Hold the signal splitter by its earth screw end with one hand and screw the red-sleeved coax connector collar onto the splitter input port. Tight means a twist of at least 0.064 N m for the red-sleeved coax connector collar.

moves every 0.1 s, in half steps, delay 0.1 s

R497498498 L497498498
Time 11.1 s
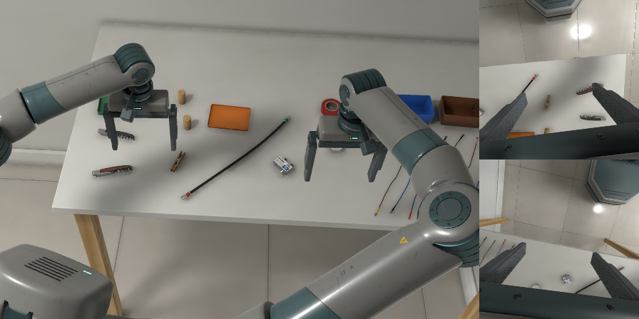C552 R565772446500600500400500498128e587690364 L455794482500600500400500499128e383736436

R500498497
R501498498501500498500
R507500500502502497500
R513502502503502495500
R520506502506502492500
R528508502507502490500
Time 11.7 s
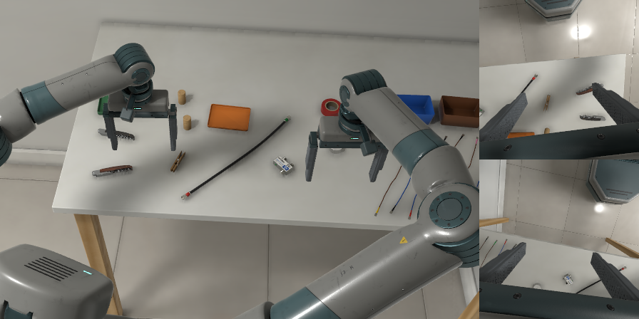C552 R566772446501600501400501499128e587690364 L455794482500600500400500499128e383736436

R535510505509504487500
R543512506510504485500
R547512509513504485500
R552512510514504483500
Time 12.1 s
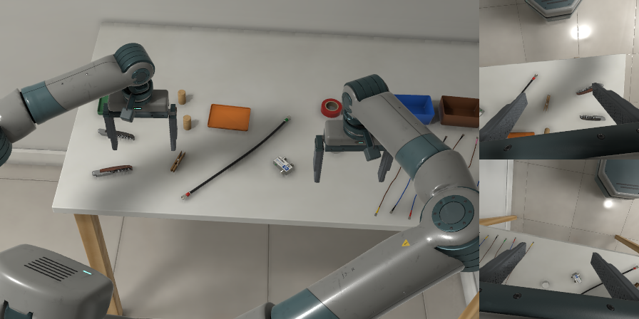C552 R573774448509599506400509501128e589691362 L455794482500600500400500499128e383736436

R558512512517504480500
R561514511518504478500
R564514514521502478500
R564512516521500478500
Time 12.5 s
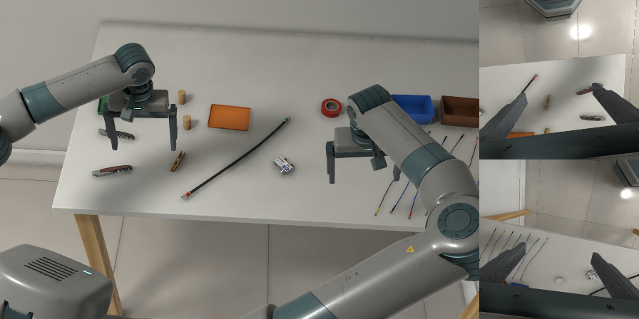C552 R582777450518597513402517504128e590692359 L455794482500600500400500499128e383736436

R563510518523498477500
R562510520525498476500e513512482
R559508520526496477500e512512479
R554506521528494478500e512512479
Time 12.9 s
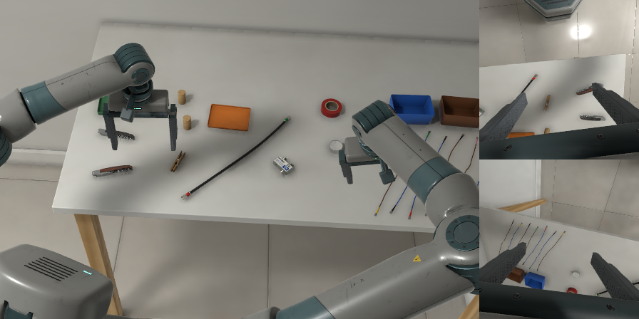C552 R593779453530592526404529507128e593694355 L455794482500600500400500499128e383736436

R549502525529490479500e515518476
R541500529533488482500e517522476
R535496534536486484500e519528474
R525490540538484488500e522532472
